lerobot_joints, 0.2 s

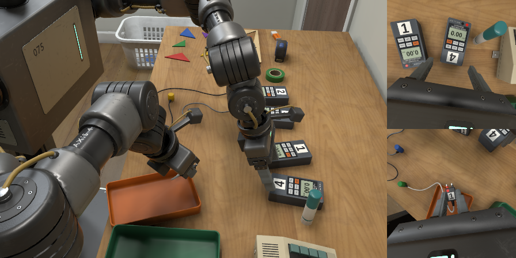R joints 100 36 -92 131 -63 -7 -57, 458 -105 93, 23 43 -88, 88 -47 0, 21. L joints 103 -10 -106 64 -74 -2 -14, 640 -39 70, 37 1 -93, 3 -100 0, 84. Torso joints 589. Camera 620 -625 686, -20 72 -66, 96 27 0
{"right_j1.pos": 100.4, "right_j2.pos": 36.3, "right_j3.pos": -92.5, "right_j4.pos": 130.7, "right_j5.pos": -63.2, "right_j6.pos": -7.1, "right_j7.pos": -57.4, "right_grip.pos": 19, "left_j1.pos": 102.5, "left_j2.pos": -9.9, "left_j3.pos": -105.6, "left_j4.pos": 63.7, "left_j5.pos": -74.1, "left_j6.pos": -2.5, "left_j7.pos": -14.2, "left_grip.pos": 77, "t1.pos": 589.0}

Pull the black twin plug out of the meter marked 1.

{"right_j1.pos": 100.4, "right_j2.pos": 38.3, "right_j3.pos": -92.1, "right_j4.pos": 131.8, "right_j5.pos": -62.9, "right_j6.pos": -5.7, "right_j7.pos": -60.1, "right_grip.pos": 0, "left_j1.pos": 102.5, "left_j2.pos": -9.7, "left_j3.pos": -105.5, "left_j4.pos": 64.0, "left_j5.pos": -74.1, "left_j6.pos": -2.6, "left_j7.pos": -14.1, "left_grip.pos": 77, "t1.pos": 589.0}
